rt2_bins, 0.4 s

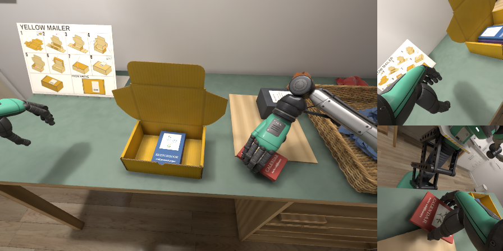R 411 -228 870, 5 0 -100, -74 68 -4, 86, tips 16 -3 125, 21 97 125, 4 98 125, -12 98 122, -28 94 107. L 440 424 960, 13 -6 -99, -89 44 -15, 60, tips 15 -9 124, 21 -84 125, 4 -84 125, -13 -85 121, -27 -87 109. Base. Head 0 41. Camera 128 0 1318, 68 0 -73, 0 -100 0

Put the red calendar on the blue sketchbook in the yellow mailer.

0 119 163 166 130 135 68 66 127 128 127 128 128 128 128 128 128 128 129 128 128 128 128 128 128 128 128 128 128 96 128 128 128 128 128 128 128 128 128 128 128 128 128 128 128 128 128 128 128 128
